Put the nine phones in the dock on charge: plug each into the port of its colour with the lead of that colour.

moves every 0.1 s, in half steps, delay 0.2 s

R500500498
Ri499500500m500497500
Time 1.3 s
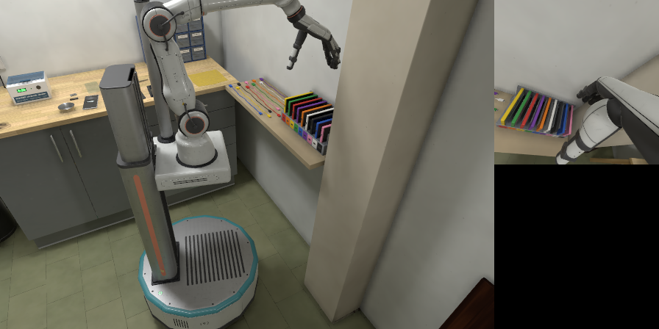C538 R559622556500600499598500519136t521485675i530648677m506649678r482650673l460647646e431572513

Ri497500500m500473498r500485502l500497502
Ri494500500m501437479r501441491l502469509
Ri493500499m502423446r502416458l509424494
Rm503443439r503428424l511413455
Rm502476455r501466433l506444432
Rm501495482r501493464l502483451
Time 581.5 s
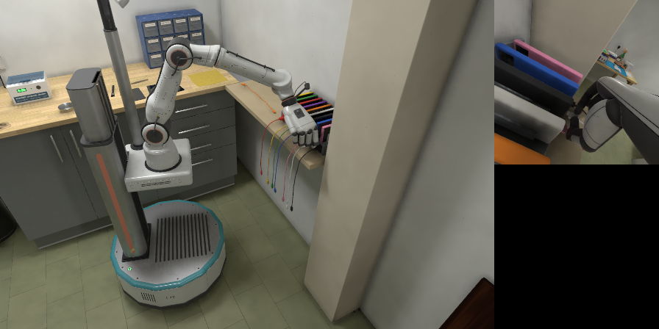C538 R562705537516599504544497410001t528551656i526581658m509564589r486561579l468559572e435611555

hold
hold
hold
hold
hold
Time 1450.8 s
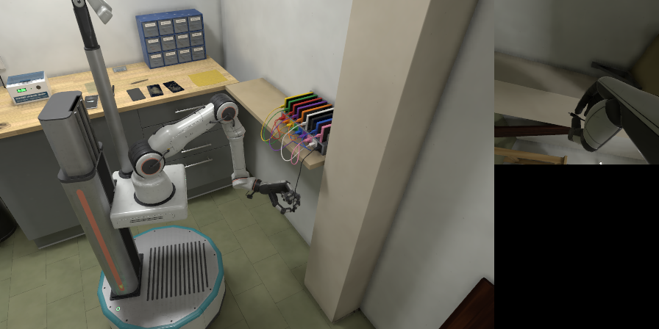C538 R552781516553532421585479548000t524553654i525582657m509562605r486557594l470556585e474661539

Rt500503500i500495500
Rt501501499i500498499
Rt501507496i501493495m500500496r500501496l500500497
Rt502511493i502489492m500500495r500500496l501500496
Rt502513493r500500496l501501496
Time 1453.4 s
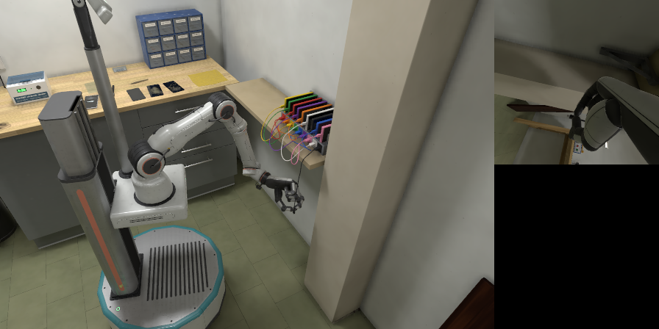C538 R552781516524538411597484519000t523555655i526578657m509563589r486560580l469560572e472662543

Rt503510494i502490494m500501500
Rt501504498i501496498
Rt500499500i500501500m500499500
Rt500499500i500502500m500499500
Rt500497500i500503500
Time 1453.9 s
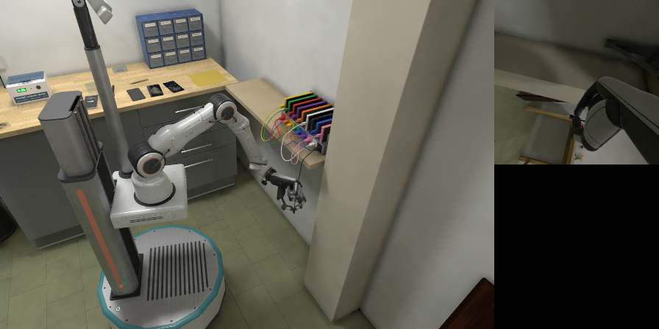C538 R552781516512540409599487507000t523555655i526578657m509563589r486560580l469560572e472664544

Rt500495500i499505500m500500503r500499502l500499502
Rt501491500i499509500m500499508r500499505l501497504
Rt501494499i499507499m500499512r500499505l501497508
Rm500499510r500498509l500499505
Rm500500508l500499503
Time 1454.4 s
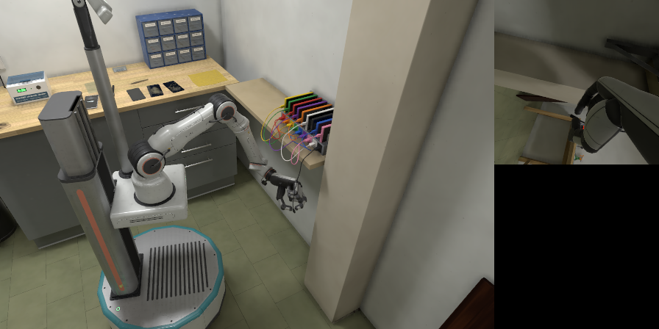C538 R552781516512540409599487507002t524549655i525583657m509562592r486559582l469558574e472664544

Rm500500503r500499507l501500502
Rm500501503r500500503l501500502
Rr500500503l501500502
Rl500500502
Rl500500502
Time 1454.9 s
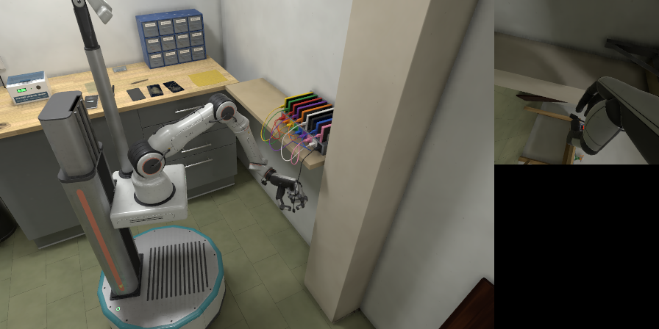C538 R552781516512540409599487507007t524546654i525588656m509561604r486557592l470556581e472664544

Rl500500502
R498498498
R496498498500490498500l501499501
R496498496498480494500
R496498496497472492500
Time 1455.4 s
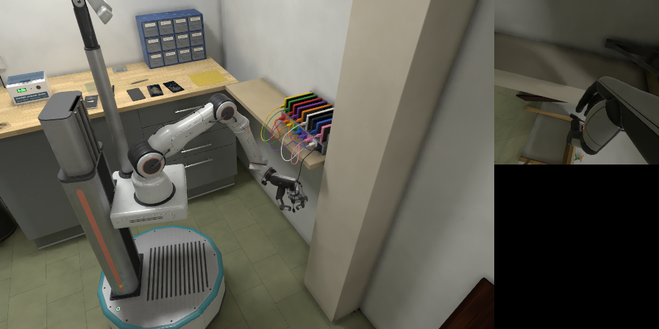C538 R552781516512540409599487507008t524546654i525588656m509562605r486557594l469556584e472664544

R494500495495468492500
R494500495495466492500
R494500495495468492500
R496500496496470494500
R496502496498474494500
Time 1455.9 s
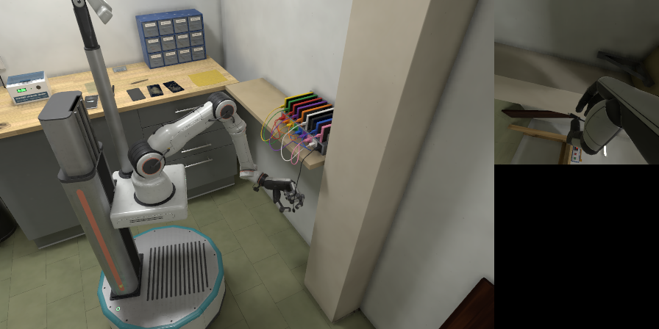C538 R552781516537536414593482532008t524546654i525588656m509562605r486557594l470555584e472661541

R498500496498486496500
hold
R500498498500500500500
hold
hold
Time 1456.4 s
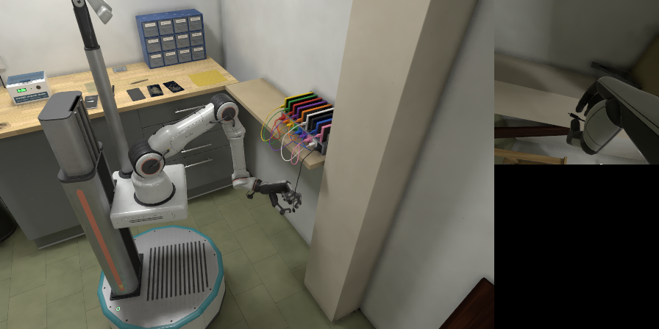C538 R552781516553532422585479549008t524546654i525588656m509562605r486557594l470555584e474661538

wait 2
R498498500
R496498502 B501499500
R494498504 B501497500
R494500504 B502496500
R495498506 B502495500
R493498511 B502494500
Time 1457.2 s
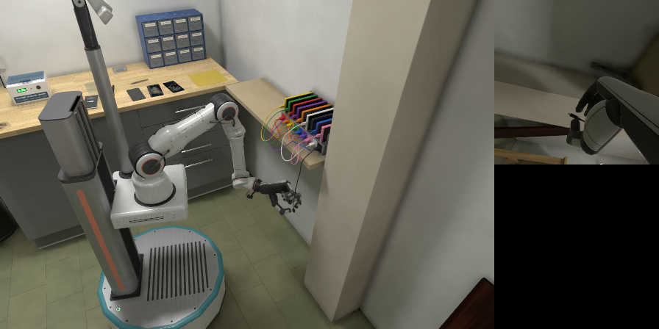C538 R552781516553533422585479549008t524546654i525588656m509562605r486557594l470555584e474661538

R491498513 B502493500
R491498513 B503493500
R491498513 B503492500
R491498515 B503491500
R489498517 B504490500
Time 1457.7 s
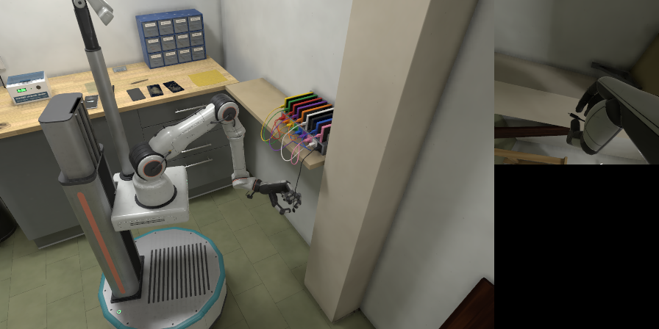C538 R552781516553533422585479549008t524546654i525588656m509562605r486557594l470555584e475661538

R488498519 B504490500
R488500519 B504489500
R486498521 B504488500
R486498523 B505487500
R486498523 B505487500
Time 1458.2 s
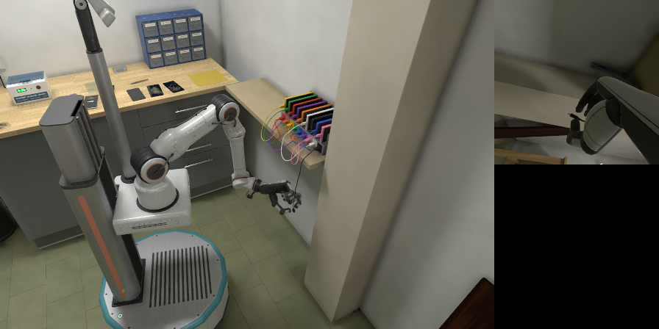C538 R552781516553533422585479549008t524546654i525588656m509562605r486557594l470555584e475661537

R484498523 B505486500
R482498526 B505486500
R484498525 B506486500
R484498527 B506485500
R484498527 B506484500
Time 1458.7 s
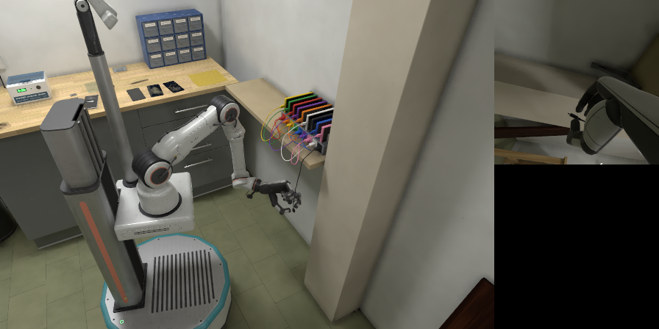C538 R552781517553533422585479549008t524546654i525588656m509562605r486557594l470555584e475661535

R482498528 B506484500
R482498528 B506484500
R482498530 B506484500
R482498528 B506484500
R482500528 B506484500
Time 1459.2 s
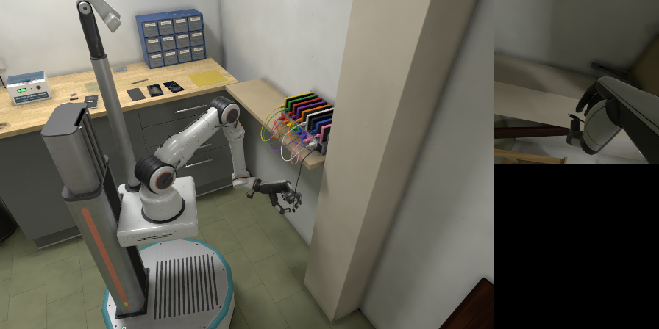C538 R552781517553532422585479549008t524546654i525588656m509562605r486557594l470555584e475662533

R482500530 B506484500
R482498530 B506484500
R482498528 B506484500
R480498528 B506484500
R482498528 B506484500
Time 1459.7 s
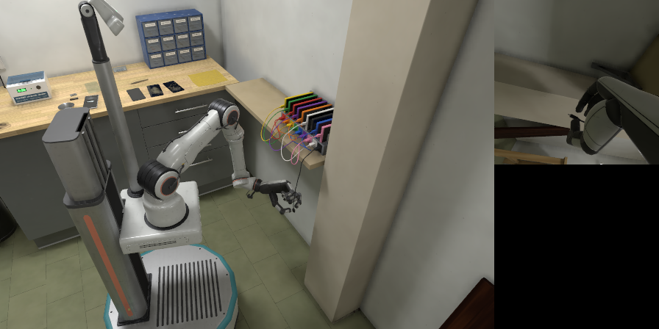C538 R552781517553532422585479549008t524546654i525588656m509562605r486557594l470555584e475662530

R484498527 B506485500
R484498527 B506485500
R484498525 B505485500
R484498525 B505485500
R484498525 B505486500
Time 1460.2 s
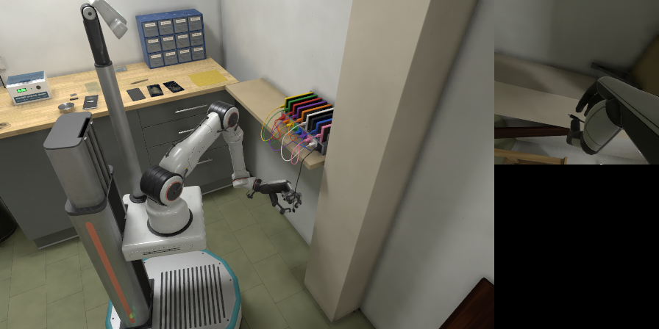C538 R552781517553532422585479549008t524546654i525588656m509562605r486557594l470555584e475663527

R486498523 B505487499
R486498521 B505488499
R486498521 B505488500
R488498521 B504488501
R487498517 B504489500
